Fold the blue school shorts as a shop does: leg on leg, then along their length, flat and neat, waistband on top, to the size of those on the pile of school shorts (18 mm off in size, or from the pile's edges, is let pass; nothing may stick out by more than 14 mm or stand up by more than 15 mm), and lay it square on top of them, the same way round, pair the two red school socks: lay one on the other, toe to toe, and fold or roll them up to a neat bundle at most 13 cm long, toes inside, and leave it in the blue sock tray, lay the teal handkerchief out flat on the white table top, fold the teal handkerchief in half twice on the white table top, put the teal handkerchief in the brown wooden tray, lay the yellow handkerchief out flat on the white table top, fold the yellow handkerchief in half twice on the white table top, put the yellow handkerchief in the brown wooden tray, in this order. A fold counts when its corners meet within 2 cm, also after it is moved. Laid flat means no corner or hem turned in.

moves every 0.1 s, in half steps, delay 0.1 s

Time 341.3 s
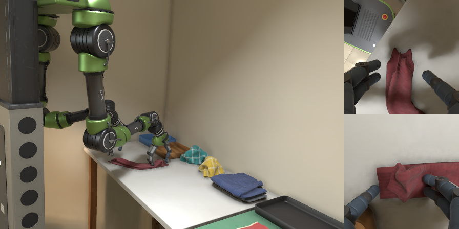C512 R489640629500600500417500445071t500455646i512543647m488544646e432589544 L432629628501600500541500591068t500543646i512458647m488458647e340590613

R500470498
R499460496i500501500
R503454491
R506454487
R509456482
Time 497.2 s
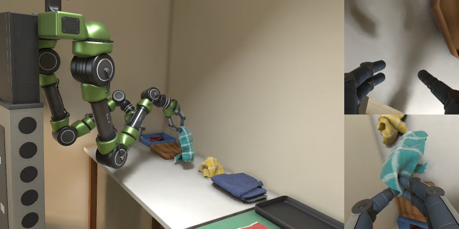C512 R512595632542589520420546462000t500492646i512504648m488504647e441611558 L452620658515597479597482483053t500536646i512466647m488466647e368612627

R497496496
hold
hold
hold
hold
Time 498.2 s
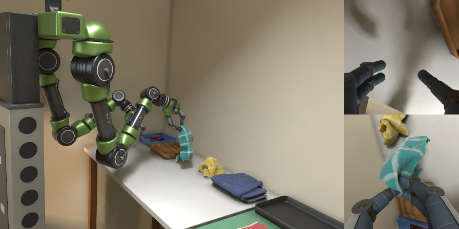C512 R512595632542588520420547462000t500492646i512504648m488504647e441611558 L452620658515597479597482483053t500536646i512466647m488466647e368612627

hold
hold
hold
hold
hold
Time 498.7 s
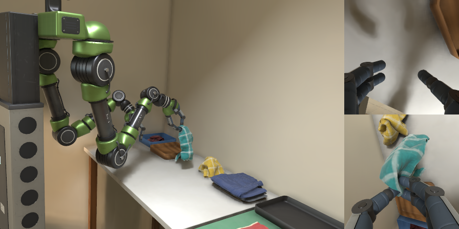C512 R512595632542588520420547462000t500492646i512504648m488504647e441611558 L452620658515597479597482483053t500536646i512466647m488466647e368612627

R500496498 L498496498
R500488498e502490502 L498488498e502490502
R500476498e502478502 L500476498e502478502
R498462498e500462500 L500464498e502462502
R498452498e500452500 L500452498e502452502
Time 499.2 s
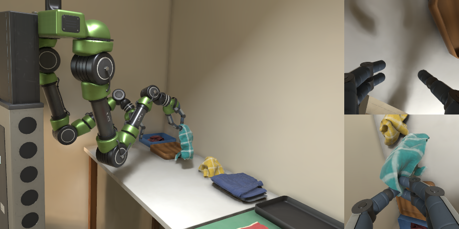C512 R512592632542588520420547462000t500492646i512504648m488504647e441609559 L452617658515597479597481483053t500536646i512466647m488466647e368611627

R498440498e503446504 L498440498e505446503
R498436498e505444507 L498436498e505444505
R498436498e505444507 L498436498e505446505
R498444498e502446502 L498446498e503448504
R498448498e500448500 L498448498e502448502
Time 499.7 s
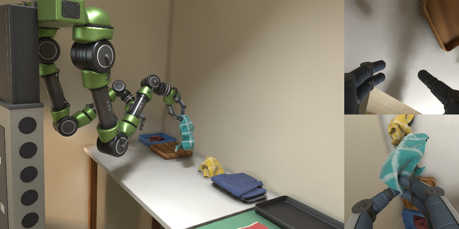C512 R512580632542588520420547462000t500492646i512504648m488504647e441598559 L452605658515597479597481483053t500536646i512466647m488466647e368600628

R500448498e500448500 L498448498e502448502
R500448498e500448500 L500448498e502448502
R500448498e502448502 L500448498e502448502
R498450498e500448500 L500450498e500448502
R498448498e500448500 L498448498e500448502
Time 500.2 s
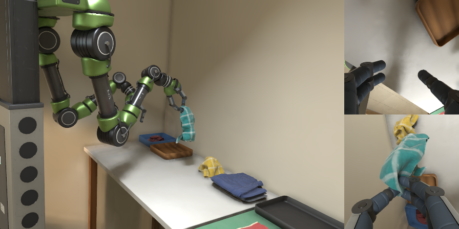C512 R512569632542588520420547462000t500492646i512504648m488504647e441587559 L452594658515597479597482483053t500536646i512466647m488466647e368589628

R498448498e500448500 L498448498e500448502
R498446498e502448502 L498446498e502448502
R498448498e502448502 L498448498e502448502
R500446498e502448502 L498448500e502448502
R500448498e500448500 L498448500e502448502
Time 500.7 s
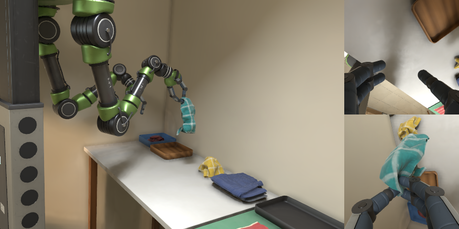C512 R512558632542588520420547462000t500492646i512504648m488504647e441576559 L452583658515597479597482483053t500536646i512466647m488466647e368578628

R500448498e500448500 L500448498e502448502
R498448498e500448500 L500448498e502448502
R498452498e500448498 L500452498e500448500
R498460498e497450492 L498460498e495450497
R498474498e497464494 L498474498e496462499
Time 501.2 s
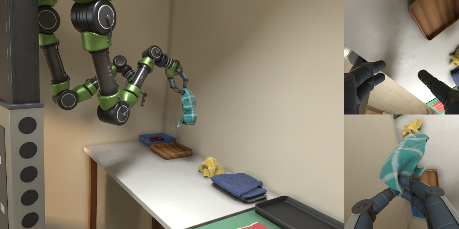C512 R512547632542588520420547462000t500492646i512504648m488504647e441565559 L452572658515597479597482483053t500536646i512466647m488466647e368567628

R498486498 L498486498
hold
hold
hold
R498498498 L500498498i500499500m500499500
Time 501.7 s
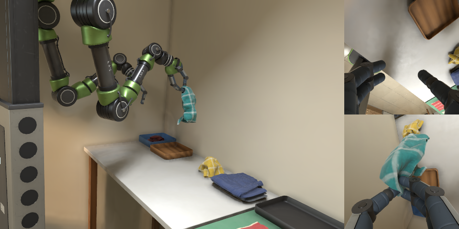C512 R512545632542588520420547462000t500492646i512504648m488504647e441561558 L452570658515597479597482483053t500536646i512466647m488466647e368562627

R492500489502500500500 L497502494494498501500t500509500i500491500m500491500
R485506480 L497510490488496502500t500517500i500482500m500483500
R473512468502502498500 L494518489478492503500t500521500i500479500m500479500
R466520461501502496500 L496526484470488505500
R461522455503502493500 L495530483466486505500
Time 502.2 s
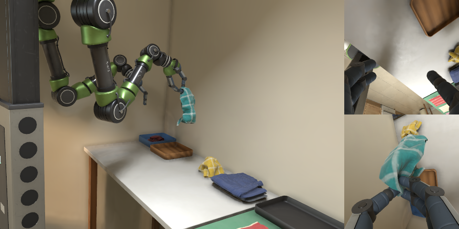C512 R509546628543588520420548463000t500492646i512504648m488504647e439562555 L452572657514595471597482487090t500554646i512447647m488447647e367562627

R460524451 L493530483464486505500
R460524451503502495500 L493530483466486505500
R460524451501502496500 L493532483464486505500
R460524451501502496500 L495532481464486505500
R460524451501500496500 L495532481464486505500
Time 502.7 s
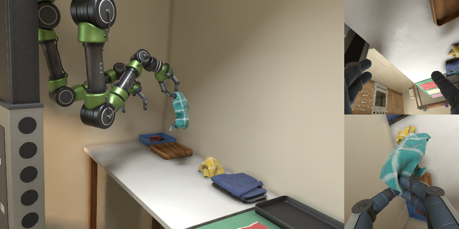C512 R501552619547586521422551464000t500492646i512504648m488504647e430565541 L451579653514585449599484502099t500558646i512443647m488443647e365563627

R460524451503500495500 L495532483466486505500
R460524451503502495500 L493532483466484505500
R458524452501502496500 L493532481466484505500
R458524452501502496500 L493534481466486505500
R460524451501502496500 L495534481466486505500
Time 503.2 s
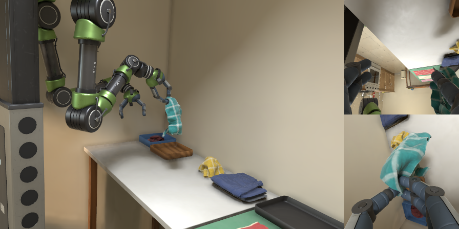C512 R493557609550584522423554466000t500492646i512504648m488504647e422564524 L450586649518570431598491516099t500558646i512443647m488443647e362563626

R463524453501502496500 L495532483466486505500
R468520460501502496500 L496526484470488505500
R473514470 L494520487478490503500
R483508480502500498500 L497512492488494502500
hold
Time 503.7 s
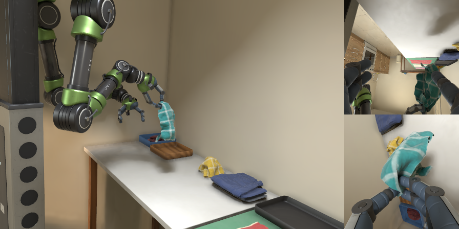C512 R486561600552582523425557468000t500492646i512504648m488504647e417561508 L450591645523554419597499526099t500558646i512443647m488443647e360564624

L498500498498500500500
hold
hold
hold
hold
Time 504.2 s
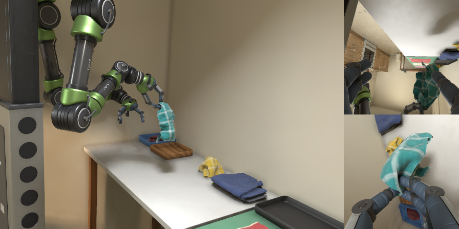C512 R485562599553582523425557468000t500492646i512504648m488504647e417560506 L449592645523553418596500527099t500558646i512443647m488443647e360564624

R498500498
R496500499
hold
hold
hold
hold
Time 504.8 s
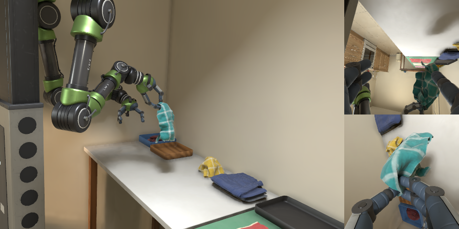C512 R485562599552582523425557468000t500492646i512504648m488504647e417560506 L449592645523553418596500526099t500558646i512443647m488443647e360564624

hold
hold
hold
hold
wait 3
L507502491498498500500t500499500i500501500m500501500
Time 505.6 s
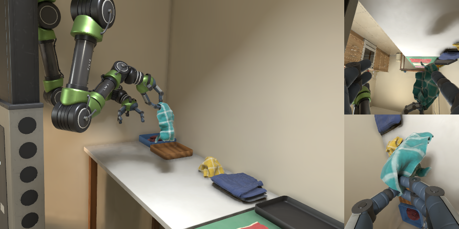C512 R485562599552582523425557468000t500492646i512504648m488504647e417560506 L449592645523553418596500526099t500558646i512443647m488443647e360564624

L514506484494496499500t500491500i500510500m500509500
L524512470490494498500t500489500i500512500m500511500
L531516463487492494500t500489500i500512500m500511500
L536518456485490494500t500489500i500512500m500511500
L538518456483490493500t500489500i500512500m500511500
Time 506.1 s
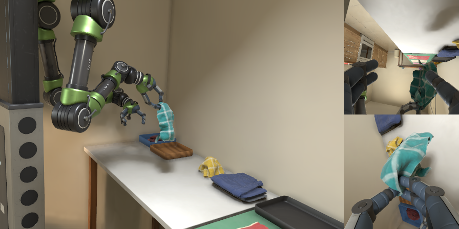C512 R485562599552582523425557468000t500492646i512504648m488504647e417560506 L454594640526547416595500530075t500547646i512456647m488454647e360564623

L538518456483488493500t500489500i500512500m500512500
L538516456483488493500t500488500i500512500m500512500
L538516456483488494500t500488500i500511500m500512500
L537514454483488494500t500496499i500503499m500503499
L539514454485490494500t500488497i500510498m500510498
